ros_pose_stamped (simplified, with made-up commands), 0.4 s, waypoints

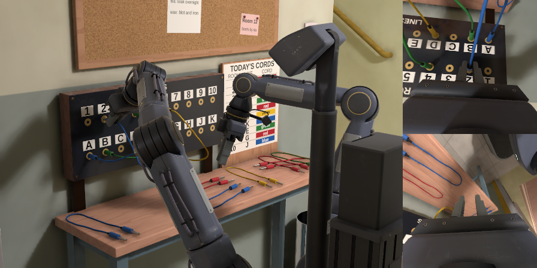R 394 -129 169, 18 25 -95, -82 57 0, 25. L 624 82 276, 76 1 -65, 0 100 0, 12. Base. Camera -701 1008 630, 70 -67 -24, -69 -72 0
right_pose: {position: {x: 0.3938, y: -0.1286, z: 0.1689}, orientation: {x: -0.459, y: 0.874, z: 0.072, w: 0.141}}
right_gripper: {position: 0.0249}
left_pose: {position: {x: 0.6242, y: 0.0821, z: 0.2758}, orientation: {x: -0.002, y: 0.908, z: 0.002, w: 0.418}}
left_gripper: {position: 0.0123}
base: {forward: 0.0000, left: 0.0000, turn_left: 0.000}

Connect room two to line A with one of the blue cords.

right_pose: {position: {x: 0.3936, y: -0.1286, z: 0.1690}, orientation: {x: -0.459, y: 0.875, z: 0.072, w: 0.140}}
left_pose: {position: {x: 0.6494, y: 0.0827, z: 0.2759}, orientation: {x: -0.003, y: 0.907, z: 0.001, w: 0.422}}
left_gripper: {position: 0.0000}
base: {forward: -0.0003, left: 0.0000, turn_left: 0.000}
